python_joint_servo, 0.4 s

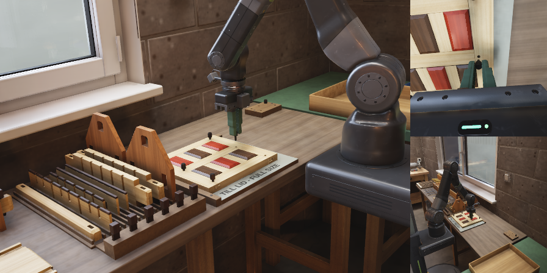R joints -18 38 108 0 34 18, 448 57 884, 0 0 -100, -1 -100 0, 11. Torso joints 484. Base. Camera -434 1043 1359, 67 -66 -35, -71 -70 -6
arm.servo_j([-0.312, 0.665, 1.881, 0.001, 0.599, 0.317])
arm.gripper.move(0.011)
torso.move(0.484)
base.move(0.000, 0.000, 0.000)

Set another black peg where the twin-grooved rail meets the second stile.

arm.servo_j([-0.311, 0.712, 1.889, 0.001, 0.544, 0.316])
arm.gripper.move(0.000)
